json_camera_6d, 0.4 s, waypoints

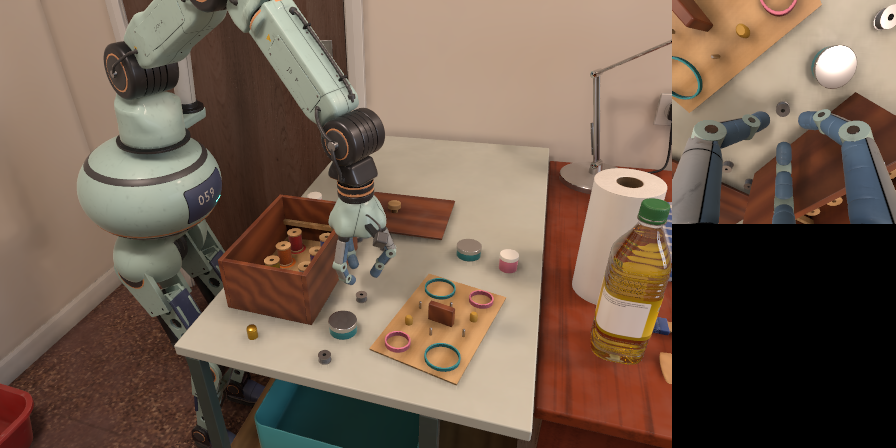R 42 81 933, 6 85 52, -99 -2 15, 36, tips 0 -26 146, 22 13 146, -22 13 146. Base. Camera 1426, -7 -85 -52
{"arm": {"position": [0.042, 0.081, 0.933], "rotation": [-0.139, 0.525, -0.840, -0.988, -0.018, 0.152], "gripper": 0.036, "thumb": [0.000, -0.026, 0.146], "index": [0.022, 0.013, 0.146], "middle": [-0.022, 0.013, 0.146]}, "base": [0.000, 0.000, 0.000]}

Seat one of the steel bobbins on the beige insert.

{"arm": {"position": [0.044, 0.110, 0.952], "rotation": [-0.139, 0.521, -0.842, -0.988, -0.014, 0.155], "gripper": 0.035, "thumb": [0.000, -0.026, 0.146], "index": [0.022, 0.013, 0.146], "middle": [-0.022, 0.012, 0.146]}, "base": [0.000, 0.000, 0.000]}
